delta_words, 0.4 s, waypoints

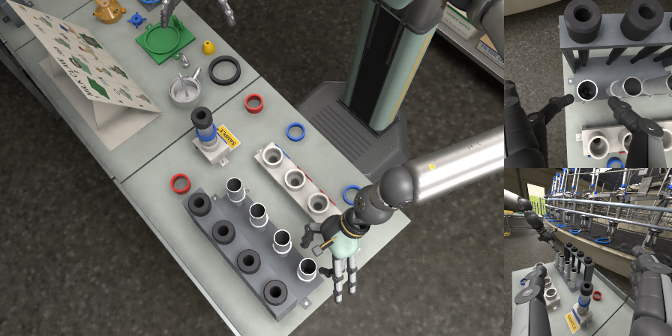R -172 858 712, 3 7 -100, -98 -21 -5, 126, tips 0 -75 145, 23 74 147, 0 74 147, -23 74 147. L 83 1081 212, -43 87 -26, -53 0 85, 52, tips 0 41 145, 23 -102 130, 0 -29 146, -23 -102 130. Base. Camera 1256, -5 93 37, 100 6 0

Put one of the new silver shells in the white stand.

R right 0 tipaway 0 L left 1 open 4t500497500i500499500m500494501r500499500 B500500500
